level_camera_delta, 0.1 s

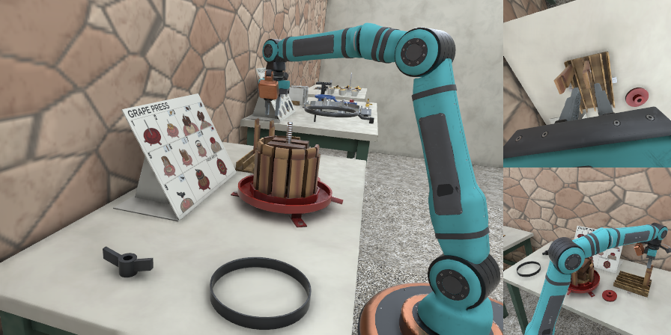R 91 224 1437, 0 100 0, 95 0 -30, 27. Base. Camera 418, 2 30 95, 100 -5 0

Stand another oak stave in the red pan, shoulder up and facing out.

R500512500
